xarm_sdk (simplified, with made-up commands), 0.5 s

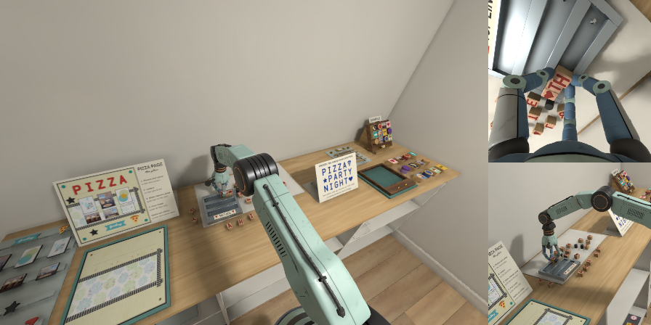R 665 61 56, -2 6 -100, 100 0 -2, 19, tips 0 -34 147, 7 5 147, -8 5 146. Base. Camera 49 177 736, 73 -30 -62, -38 -93 0
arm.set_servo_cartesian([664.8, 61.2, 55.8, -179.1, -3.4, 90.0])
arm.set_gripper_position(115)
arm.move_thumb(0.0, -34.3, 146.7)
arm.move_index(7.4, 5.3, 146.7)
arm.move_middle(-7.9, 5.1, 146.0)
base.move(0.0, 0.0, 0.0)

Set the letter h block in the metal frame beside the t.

arm.set_servo_cartesian([665.0, 58.9, 48.1, -179.1, -3.4, 90.0])
arm.set_gripper_position(28)
arm.move_thumb(0.0, -25.3, 144.0)
arm.move_index(6.0, -1.0, 144.5)
arm.move_middle(-6.4, 0.0, 144.0)
